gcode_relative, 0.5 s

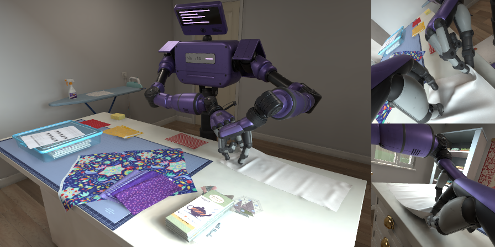R 545 549 41, 11 60 -79, 76 46 46, 0, tips 27 82 214, 28 106 217, 12 79 110, -17 75 98, -39 73 89. L 691 588 31, 1 0 -100, -12 99 -1, 24, tips 26 -46 217, 36 -118 219, 3 -76 130, -17 -70 116, -38 -68 105. Camera 1711 1101 591, -74 -59 -32, -62 79 -2

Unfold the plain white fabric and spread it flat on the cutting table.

T1 G91 G1 X0.0 Y0.0 Z0.0 A0.0 B0.0 C0.0 S0.1
T2 G91 G1 X-0.2 Y-0.3 Z-6.8 A0.0 B0.0 C0.0 S24.8
T2 M100 (ring) -1.1 -0.1 0.0
